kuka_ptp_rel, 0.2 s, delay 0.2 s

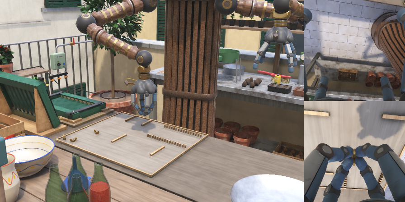R joints 33 78 -115 110 68 -71 -43, 556 -61 131, 1 1 -100, -59 81 0, 11, tips 0 -16 178, 16 -1 178, 0 15 178, -15 0 178. L joints 105 81 -83 130 88 -101 154, 395 550 404, 0 0 -100, 63 -77 0, 195, tips 0 110 179, 110 0 179, 0 -110 179, -110 0 179. Torso joints 554. Base. Camera 2086 582 728, -89 -35 -31, -37 93 1

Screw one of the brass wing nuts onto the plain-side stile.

R: PTP_REL {A1 7.44, A2 2.13, A3 -2.92, A4 6.00, A5 -1.86, A6 1.28, A7 -0.54}
R: GRIP(0.0)
L: PTP_REL {A1 0.01, A2 -0.06, A3 -0.09, A4 -0.07, A5 -0.10, A6 0.04, A7 -0.08}
